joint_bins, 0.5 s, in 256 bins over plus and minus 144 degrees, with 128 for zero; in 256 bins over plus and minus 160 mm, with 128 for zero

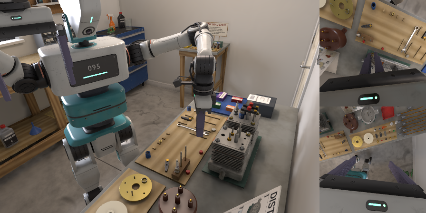R joints 151 28 -121 75 -41 107 -140, 420 -200 461, 0 0 -100, 0 -100 0, 128. L joints 115 42 -115 90 -71 83 96, 502 244 176, -1 0 -100, -80 61 0, 12. Torso joints 388. Base. Camera 953 -205 652, -73 46 -50, 55 83 -5

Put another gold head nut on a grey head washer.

128 128 128 128 128 128 128 255 124 117 125 93 134 133 154 0 128 128 128 128
